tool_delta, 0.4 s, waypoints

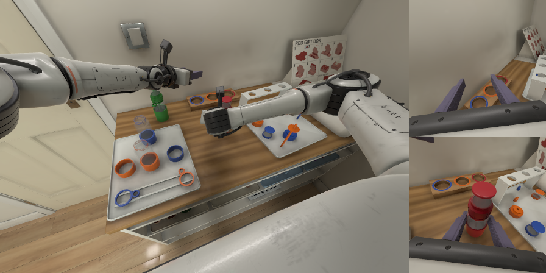R 82 396 455, 20 62 76, 97 0 -25, 57. L -57 263 607, 39 31 87, 91 0 -41, 72. Base. Head -20 49. Camera 1340, 0 75 66, 100 0 0

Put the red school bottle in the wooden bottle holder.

R557499499507500494490 B500500500
